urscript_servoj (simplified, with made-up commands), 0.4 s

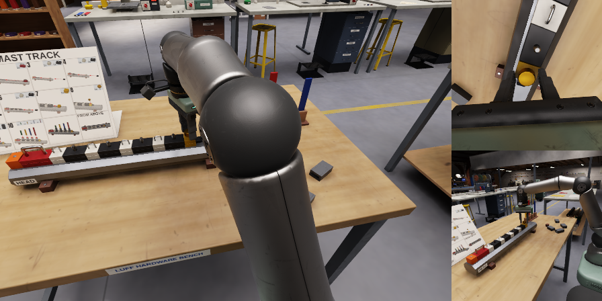R joints -33 22 -23 80 8 80 -105, 545 155 953, 0 0 -100, 90 43 0, 37. Torso joints 310. Base. Head -10 41. Camera 16 136 1330, 74 -13 -66, -17 -99 0
servoj([-0.5817, 0.3764, -0.3954, 1.3951, 0.1449, 1.4017, -1.8324])
rq_move(170)
set_torso([0.310])
set_base([0.000, 0.000, 0.0000])
set_head([-0.1679, 0.7145])

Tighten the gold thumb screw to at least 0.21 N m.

servoj([-0.5275, 0.3693, -0.3181, 1.3955, 0.1132, 1.3990, -2.1918])
rq_move(250)
